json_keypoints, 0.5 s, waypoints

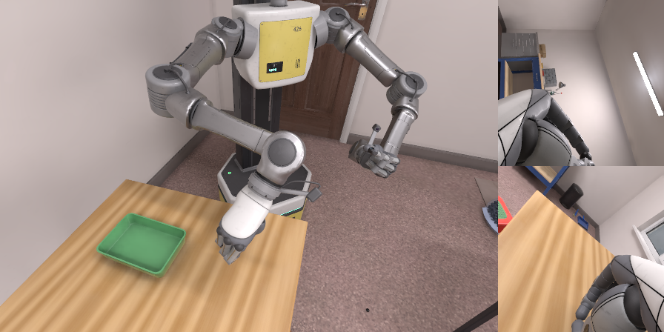R 737 -444 792, -15 -15 -98, 51 -86 5, 0, tips 18 41 122, 19 59 124, 7 47 77, -11 43 68. L 680 -66 899, 11 -79 60, -99 -14 -1, 0, tips 17 -39 134, 18 -61 135, 7 -49 68, -11 -47 60. Camera 1016 -536 1273, -70 30 -64, 40 92 -1
{"right": {"points": [754.6, -426.3, 909.1, 731.6, -435.5, 791.3, 741.9, -452.7, 792.3], "thumb": [18.2, 41.4, 122.2], "index": [19.1, 59.4, 124.0], "middle": [6.9, 46.8, 77.4], "ring": [-10.7, 43.4, 68.4]}, "left": {"points": [667.0, 29.1, 827.3, 669.7, -67.4, 899.3, 689.6, -64.6, 899.4], "thumb": [16.6, -38.7, 133.8], "index": [17.5, -61.1, 134.6], "middle": [7.3, -48.8, 67.7], "ring": [-10.8, -47.0, 60.3]}}

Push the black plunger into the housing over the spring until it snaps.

{"right": {"points": [705.3, -450.3, 950.2, 714.4, -433.3, 831.4, 722.1, -451.8, 831.0], "thumb": [18.2, 43.6, 121.4], "index": [19.2, 57.5, 123.1], "middle": [6.7, 46.7, 77.6], "ring": [-10.7, 43.4, 69.2]}, "left": {"points": [659.0, -61.0, 818.1, 668.2, -163.3, 880.9, 687.9, -159.6, 880.9], "thumb": [13.6, -73.7, 116.8], "index": [24.5, -27.2, 115.6], "ring": [-10.8, -46.4, 60.4]}}
